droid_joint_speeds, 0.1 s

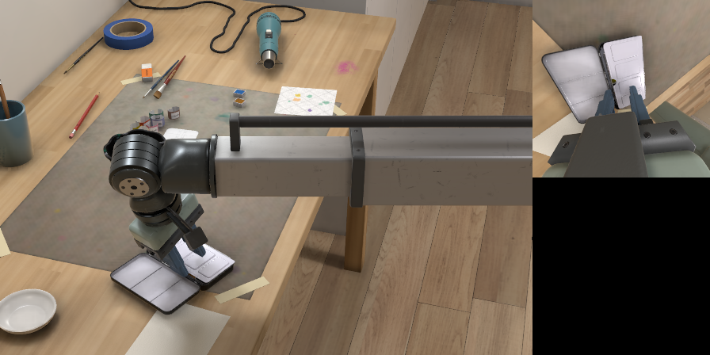R joints 29 90 240 157 -16 -102 37, 763 -467 791, -32 -13 -94, -87 -35 34, 30. Camera 1116 471 1634, -38 -73 -58, -88 47 -1

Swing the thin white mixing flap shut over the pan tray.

[0.00, 0.07, 0.001, 0.002, 0.00, -0.07, -0.01, 0.68]
